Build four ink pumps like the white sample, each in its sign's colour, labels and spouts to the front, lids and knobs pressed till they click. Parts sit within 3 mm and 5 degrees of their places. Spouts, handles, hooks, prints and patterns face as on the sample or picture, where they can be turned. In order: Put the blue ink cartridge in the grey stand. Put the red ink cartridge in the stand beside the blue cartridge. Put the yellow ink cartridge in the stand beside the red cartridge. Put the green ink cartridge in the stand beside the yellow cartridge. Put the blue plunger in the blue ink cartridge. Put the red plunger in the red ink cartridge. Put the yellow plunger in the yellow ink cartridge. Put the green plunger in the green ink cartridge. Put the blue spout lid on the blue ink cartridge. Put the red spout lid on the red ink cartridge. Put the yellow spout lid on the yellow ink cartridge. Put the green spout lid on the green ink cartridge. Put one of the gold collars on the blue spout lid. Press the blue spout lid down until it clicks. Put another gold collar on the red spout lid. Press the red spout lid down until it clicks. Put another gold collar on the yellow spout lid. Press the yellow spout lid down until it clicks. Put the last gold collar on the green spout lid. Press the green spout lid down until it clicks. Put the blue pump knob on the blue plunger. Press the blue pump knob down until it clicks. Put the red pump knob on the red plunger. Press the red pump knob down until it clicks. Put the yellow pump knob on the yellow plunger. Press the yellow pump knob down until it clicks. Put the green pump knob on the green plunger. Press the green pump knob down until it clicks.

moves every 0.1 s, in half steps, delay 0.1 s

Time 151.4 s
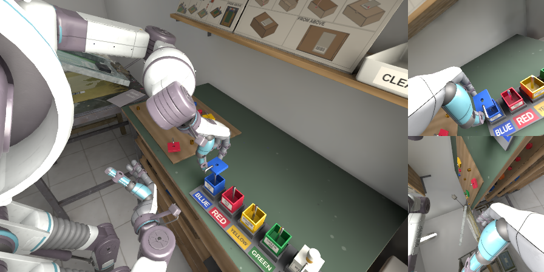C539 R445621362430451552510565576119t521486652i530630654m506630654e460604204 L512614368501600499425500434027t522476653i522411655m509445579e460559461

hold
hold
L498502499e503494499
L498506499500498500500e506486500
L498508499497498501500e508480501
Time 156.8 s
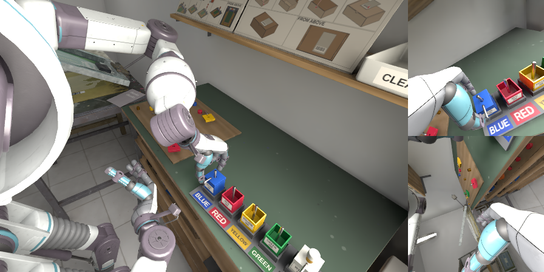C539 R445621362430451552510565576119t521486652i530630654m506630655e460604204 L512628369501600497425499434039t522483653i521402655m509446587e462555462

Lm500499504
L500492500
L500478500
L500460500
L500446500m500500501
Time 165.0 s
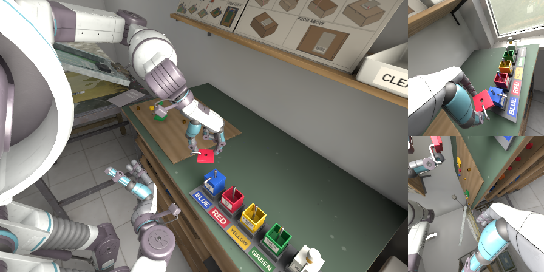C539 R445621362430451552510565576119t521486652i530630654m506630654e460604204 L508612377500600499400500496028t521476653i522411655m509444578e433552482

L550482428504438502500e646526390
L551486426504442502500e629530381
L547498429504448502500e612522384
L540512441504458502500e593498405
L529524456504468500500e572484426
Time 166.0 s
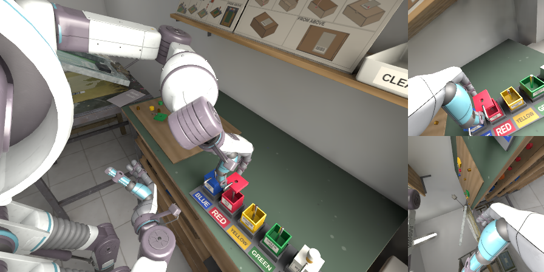C539 R445621362430451552510565576119t521486652i530630654m506630655e460604204 L525614353500600499425500434028t521476653i522411655m509444578e476555446

hold
hold
L499502502
L498504504499498497500
L498508504
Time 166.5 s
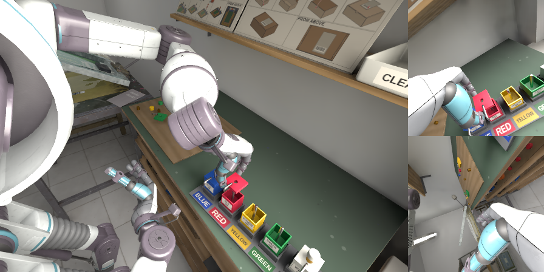C539 R445621362430451552510565576119t521486652i530630654m506630654e460604204 L525614353500600499425500434028t521476653i522411655m509444578e476555446

L499510502499498497500
L500510500499500497500
L500510500
L500510500
L500512500
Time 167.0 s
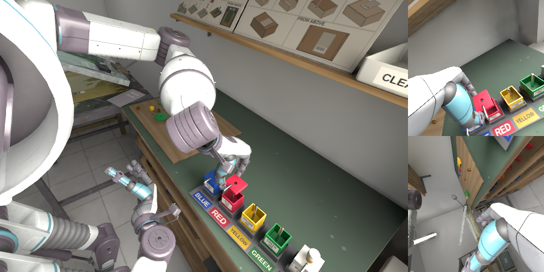C539 R445621362430451552510565576119t521486652i530630654m506630654e460604204 L525617353502600498425501434028t521476653i522411655m509444578e475557447

L500512500
L500512500
L500512500
L500512500
L500512500
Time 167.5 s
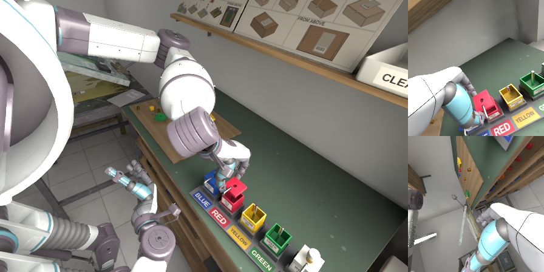C539 R445621362430451552510565576119t521486652i530630654m506630654e460604204 L525620353502600499425501434028t521476653i522411655m509444578e474559447

L500512500
L500512500
L500512500
L500512500e500500500
L500512500
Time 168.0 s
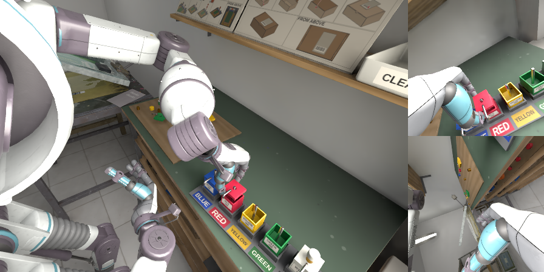C539 R445621362430451552510565576119t521486652i530630654m506630655e460604204 L525623353502600498425501434028t521476653i522411655m509444578e474561446

L500510500
L500512500
L500510500
hold
hold
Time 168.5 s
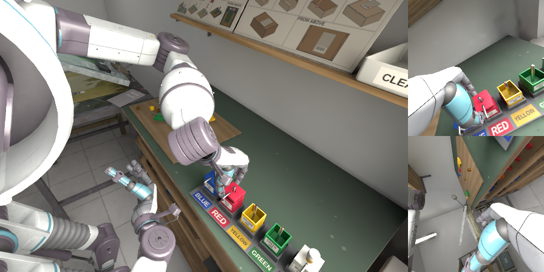C539 R445621362430451552510565576119t521486652i530630654m506630655e460604204 L525625353502600498425501434028t521476653i522411655m509444578e473562446

hold
L500502500
L499504502501502498500
L499506502
L499508502
L500510500
L500510500
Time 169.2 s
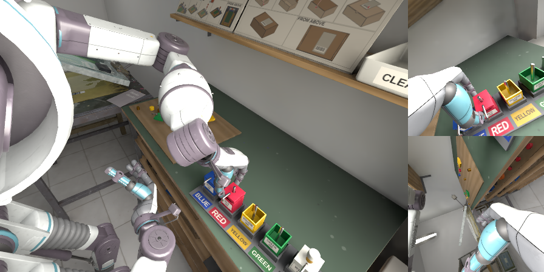C539 R445621362430451552510565576119t521486652i530630654m506630655e460604204 L525627354503600499425502434028t521476653i522411655m509444578e473562446

L500500500
hold
hold
hold
hold
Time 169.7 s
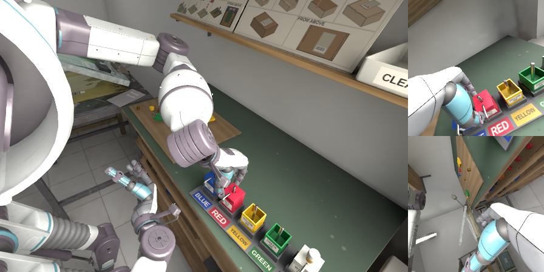C539 R445621362430451552510565576119t521486652i530630654m506630654e460604204 L525627354503600499425502434028t521476653i522411655m509444578e473562446

hold
L500496500
L500492500
L500492500
hold
hold
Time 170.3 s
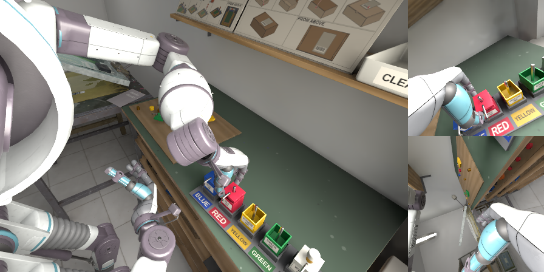C539 R445621362430451552510565576119t521486652i530630654m506630655e460604204 L525626354503600499425502434028t521476653i522411655m509444578e473562447

hold
L502500501497502501500
L500502500
L499506502
L500510500
L500510500
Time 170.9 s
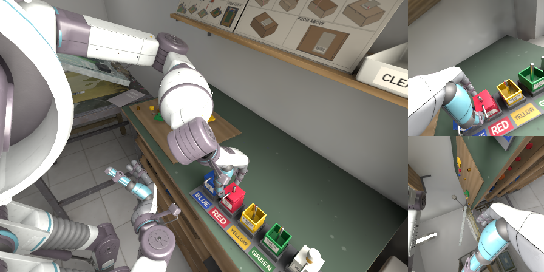C539 R445621362430451552510565576119t521486652i530630654m506630655e460604204 L525627354503600498424501435028t521476653i522411655m509444578e472563447

L500510500
L500500500
hold
hold
hold
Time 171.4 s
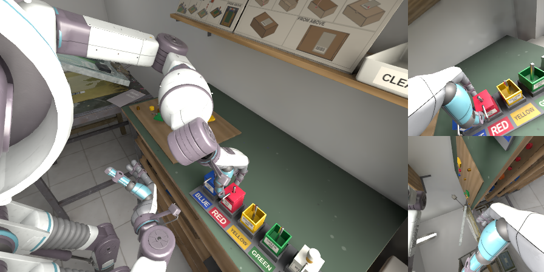C539 R445621362430451552510565576119t521486652i530630654m506630655e460604204 L525627354503600498424500435028t521475653i522411655m509444578e472563447

hold
hold
L500496500
L500492500
hold
L500496500
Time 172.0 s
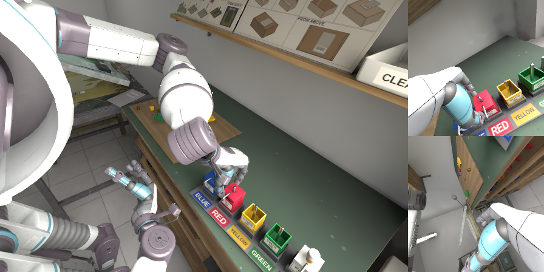C539 R445621362430451552510565576119t521486652i530630654m506630655e460604204 L525626354503600498424500435028t521475653i522411655m509444578e472563447

hold
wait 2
L500502500499500497500
L500504500
L497508501498500499500
L497508501
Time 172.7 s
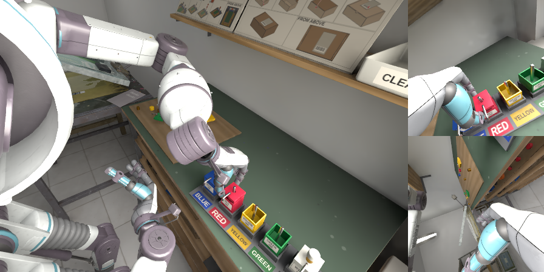C539 R445621362430451552510565576119t521486652i530630654m506630654e460604204 L525626354504600497424501435028t521475653i522411655m509444578e472563448

L500510500
L500508500
hold
hold
Lt501487498i502513497
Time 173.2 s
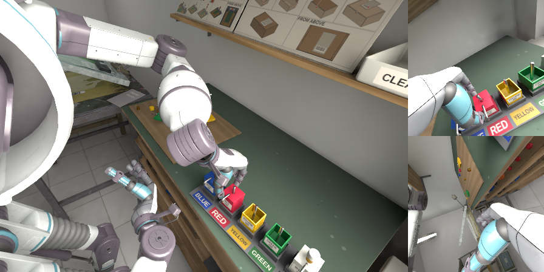C539 R445621362430451552510565576119t521486652i530630654m506630655e460604204 L525628354504600497424500435028t521475653i522411655m509444578e471564448

Lt500496499i500504499
Lt500501500i500499500
hold
Lt500501500i500499500
hold
Lt500503500i500497500
Lt500507500i499492500m500501504
Lm500502508
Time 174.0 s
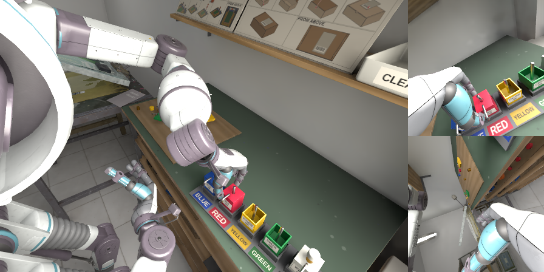C539 R445621362430451552510565576119t521486652i530630654m506630655e460604204 L525628354504600497424501435035t521480653i522406655m509444579e471564448

Lt500503500i500496500m500502509
Lm500501509
Lt500499500m500500506
L500498500t500499500m500499504
L500488500m499499502
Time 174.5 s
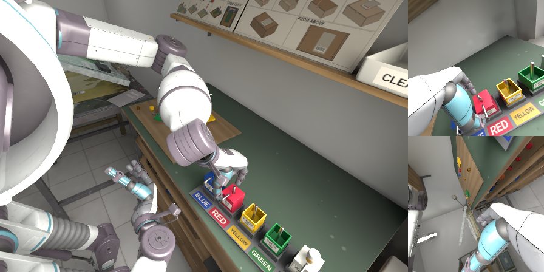C539 R445621362430451552510565576119t521486652i530630654m506630654e460604204 L525628354504600497424501435039t521483653i522402655m509446591e471564448

L500474500
L500452500m500500501e509474504
L500436504500498500500e510466507
L497436523500492500500e499466517
L492448549499486502500e486466533
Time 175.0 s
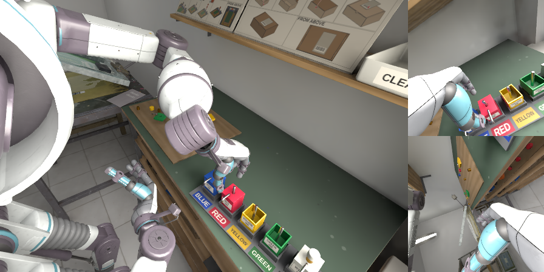C539 R445621362430451552510565576119t521486652i530630654m506630655e460604204 L525618354504600497425501434039t521483653i522402655m509446593e472560449

L488468584499478502500e478428556
L487484614501472503500e475382570
L483498632501466503500e463372573
L481508637500460504500e450400568
L480518639500456504500e435452566
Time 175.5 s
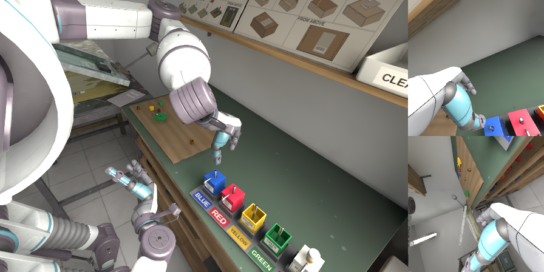C539 R445621362430451552510565576119t521486652i530630654m506630654e460604204 L521613382503600497444499417039t521483653i522402655m509446593e464535465

L480518639501456503500e428488563
L478524638501454503500e423510559
L481524637501454503500e424512551
L482522636501452503500e427508545
L482524636501452503500e429510539
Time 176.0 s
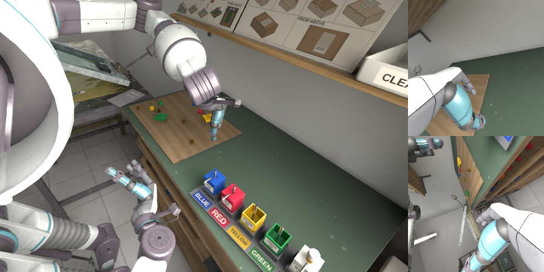C539 R445621362430451552511565576119t521486652i530630654m506630655e460604204 L517617414503600498477498403039t521483653i522402655m509446593e448535478

L482524636503454503500e432510537
L482522636503456503500e435506531
L480526635501458503500e436508527
L481528633502460501500e442506523
L482532625502464501500e451508518
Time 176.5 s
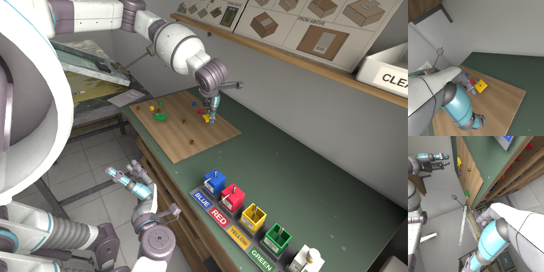C539 R445621362430451552511565576119t521486652i530630654m506630654e460604204 L511625451501600498519498402039t521483653i522402655m509446593e427537488

L486532611504470502500e461508514
L489530589502478501500e470510509
L491534563502486501500e481512505
L494528539503492499500
L497522518503496499500
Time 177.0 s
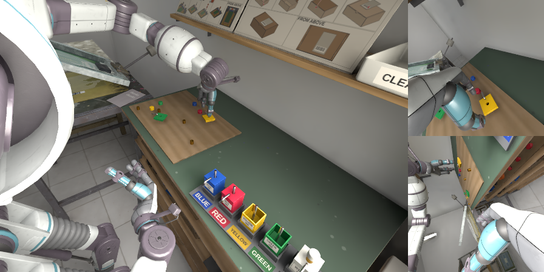C539 R445621362430451552511565576119t521486652i530630654m506630655e460604204 L508632472500600499537499407039t521483653i522402655m509446593e421540490

L500512504
hold
hold
hold
L499508497500498500500
L498516495
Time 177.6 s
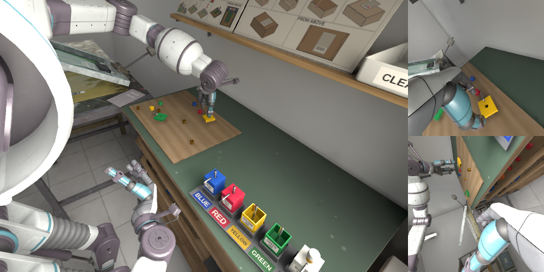C539 R445621362430451552510565576119t521486652i530630654m506630654e460604204 L508634472501600500537500407039t521483653i522402655m509446593e421541490

L498528495
L499536497
L498538499
L498532499e506512496
L500522500e506504496
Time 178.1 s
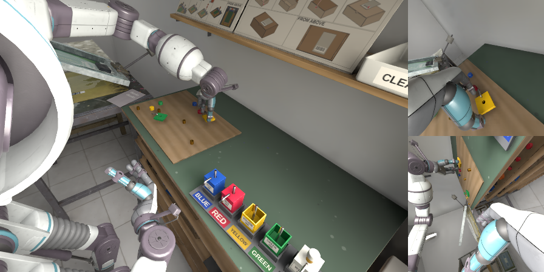C539 R445621362430451552510565576119t521486652i530630654m506630654e460604204 L508641471500600500538500408039t521483653i522402655m509446593e422545489

L500512500
L500506500
hold
hold
hold
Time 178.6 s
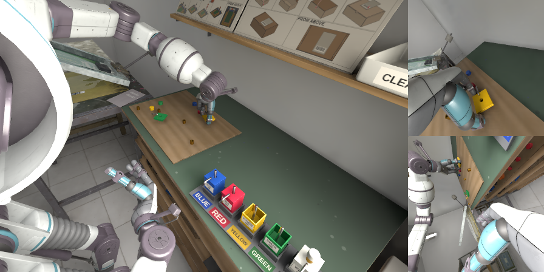C539 R445621362430451552510565576119t521486652i530630654m506630654e460604204 L508644471500600500538500408039t521483653i522402655m509446593e422546488

Lt500497500i500503500
Lt500495500i500505500
Li500505500
Lt500496500i500505500
Lt500496500i501506500
hold
Lt500496500i500502500
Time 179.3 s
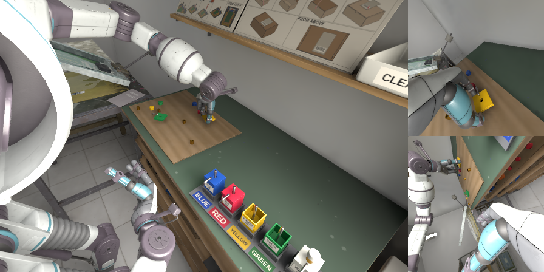C539 R445621362430451552510565576119t521486652i530630654m506630654e460604204 L508644471501600500538500408030t521477653i522408655m509446593e422546488

Lt500496499i500506499m500500499
Lt501489498i501512498m500500496
Lt501485497i502517496
L500494500i502516497m500500496
L500482500t501483498i502517497m500500496
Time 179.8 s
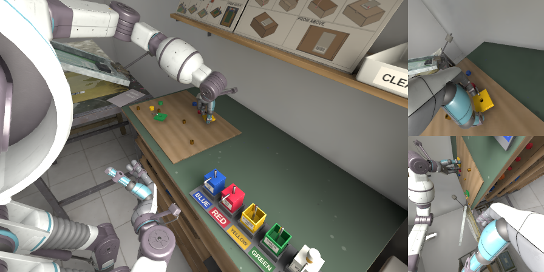C539 R445621362430451552510565576119t521486652i530630654m506630655e460604204 L508644471500600500538500408027t521475653i522411654m509445589e422546488

L495466496500506500500t501483497m500500496
L483456489500520500500m500500496
L470460479500530500500m500500496
L458474467499536502500e455472518
L463484449499542502500m500500496e466476514
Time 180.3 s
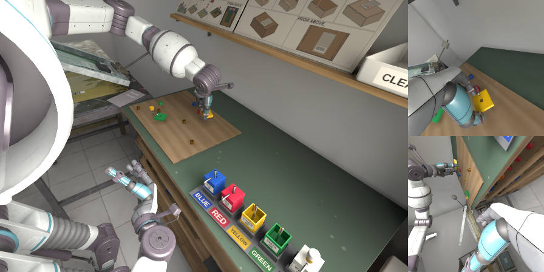C539 R445621362430451552510565576119t521486652i530630654m506630654e460604204 L504636468500600500524500403027t521475653i522410655m509445583e417541491

L479486432500548500500e481480509
L498486423498554499500e494484504
L510484420497558501500m500499498e504484502
L518482421498560499500e509482499
L520482422498562499500e509480499
